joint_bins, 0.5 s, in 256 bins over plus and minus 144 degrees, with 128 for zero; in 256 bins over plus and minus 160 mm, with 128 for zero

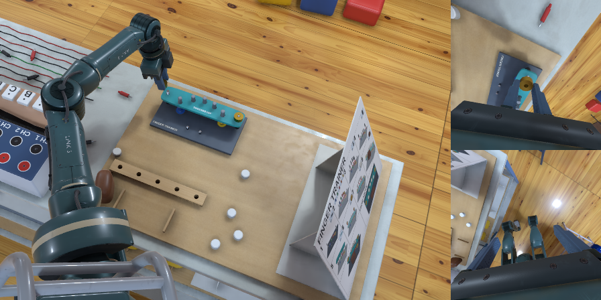R joints 118 37 -87 117 -61 97 -98, 335 -109 328, 0 0 -100, 0 -100 0, 110. L joints 77 92 -85 54 -76 79 -69, 315 723 128, 15 -8 -99, 49 87 1, 26. Torso joints 353. Base. Camera 150 -115 1217, 21 45 -87, 95 -31 7

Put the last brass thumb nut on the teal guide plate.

128 128 128 128 128 128 128 255 127 126 128 127 129 127 128 0 128 128 128 128
